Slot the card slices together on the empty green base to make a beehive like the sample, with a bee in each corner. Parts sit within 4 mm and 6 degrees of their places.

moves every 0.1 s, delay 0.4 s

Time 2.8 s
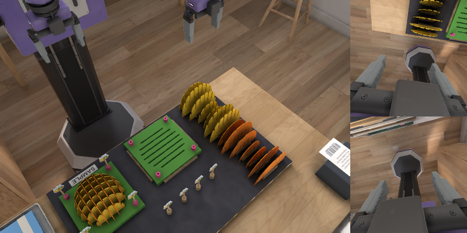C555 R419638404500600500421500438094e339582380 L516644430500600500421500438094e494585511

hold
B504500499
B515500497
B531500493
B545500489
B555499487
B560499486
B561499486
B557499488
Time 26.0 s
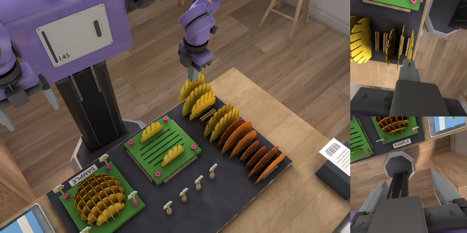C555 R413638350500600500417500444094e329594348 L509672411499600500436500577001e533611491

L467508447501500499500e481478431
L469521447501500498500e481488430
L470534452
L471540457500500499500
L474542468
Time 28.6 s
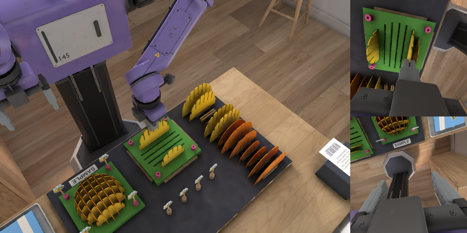C555 R413638350500600500417500444094e329594348 L479684371501600501436500577001e519593435

L500500501500500500510
L500500501500500500507
hold
L500500500
L500496500
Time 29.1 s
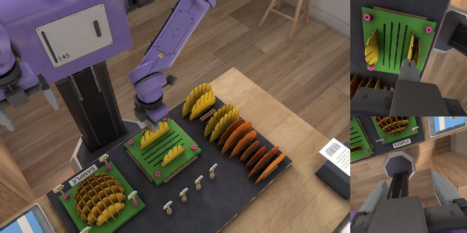C555 R413638350500600500417500444094e329594348 L479685371500600500436500577008e520594435

L501489500
L508479506
L519471515e511493531
L532470527e518496545
L542475535e523502556
L550484540500500500506e523508560
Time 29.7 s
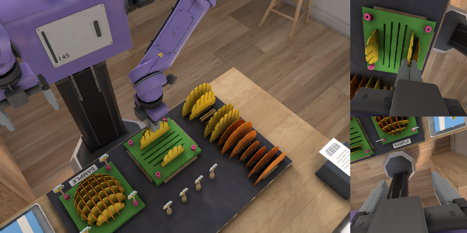C555 R413638350500600500417500444094e329594348 L479683371500600500436500577006e520592437

L554493541e522516561
L555499540501500500500e519522560
L554503539e516528557
L549507535
L540511530
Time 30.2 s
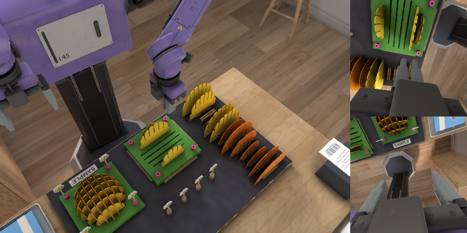C555 R413638350500600500417500444094e329594348 L495673384500600499436501577012e529594461

L528515521
L515515512
L506512504
L502507501
hold
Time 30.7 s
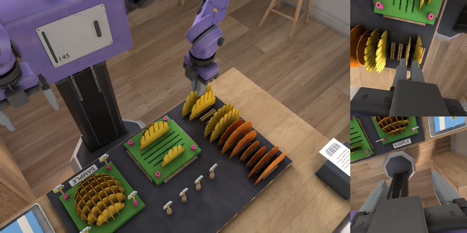C555 R413638350500600500417500444094e329595348 L515674398499600499436500577012e533603479

hold
hold
hold
L500507500
L500514500
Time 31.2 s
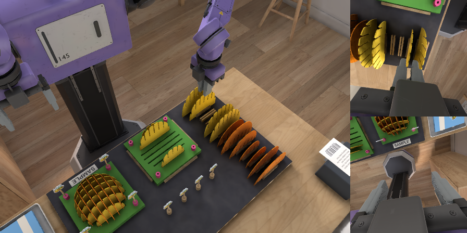C555 R413638350500600500417500444094e329594348 L519679401500600500436500577012e534607482

L500519501
L500518501
L500514500
L500509500
hold
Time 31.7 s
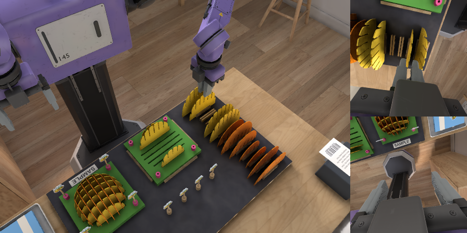C555 R413638350500600500417500444094e329594348 L519681401500600500436500577012e535608482

hold
hold
L500500500500500500487
hold
hold
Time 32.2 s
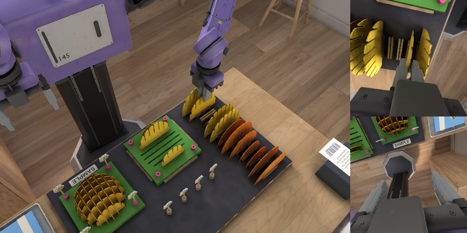C555 R413638350500600500417500444094e329594348 L519686401500600500436500577012e535609481

hold
L500499500
L500493500
L500486500
L499477500e498497505
L497472498
L490470489
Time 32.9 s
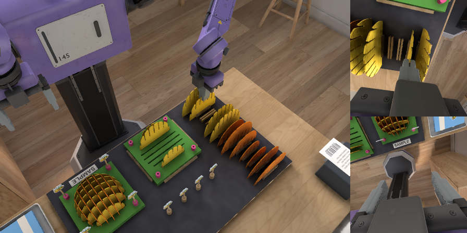C555 R413638350500600500417500444094e329594348 L519686401500600500436500577001e535609481

L482473478
L474479464
L469486454501500499500
L468493448e485475437
L468497447501500498500e482483435
